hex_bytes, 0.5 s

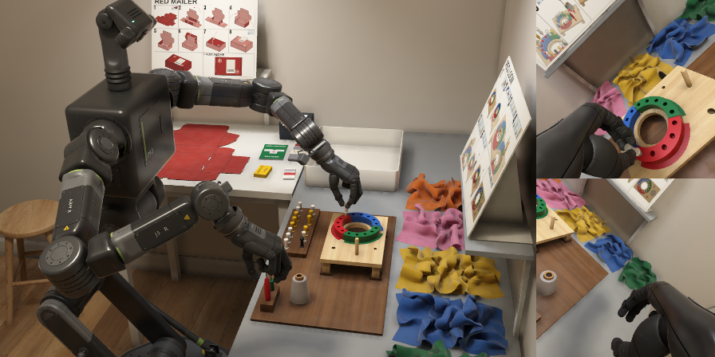R -43 829 1150, 0 100 0, 100 0 -5, 30, tips 15 24 124, 23 69 126, 6 69 125, -10 40 66, -21 39 59. L 174 916 1601, 4 100 -1, -93 4 36, 3, tips 15 -39 124, 23 -56 125, 6 -57 125, -10 -43 56, -22 -42 51. Base. Camera 1039, -2 46 89, 100 5 0

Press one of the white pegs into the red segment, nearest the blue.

800800800800800800B1C8008008008008008008008008008008008008008008007FF803830800800800FFF800800800800800800800800800800800800800800800800800800
